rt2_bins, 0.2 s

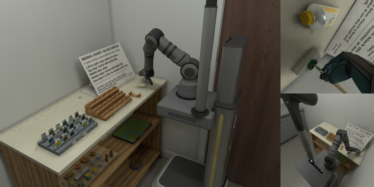R 488 -240 859, 6 -95 -31, 98 11 -14, 4, tips 13 31 105, 17 47 106, 3 49 105. Base. Camera -331 1160 1535, 47 -75 -46, -86 -52 -3

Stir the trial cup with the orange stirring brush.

0 128 124 128 128 128 128 255 128 128 128 128 128 128 128 128 128 128 128 128
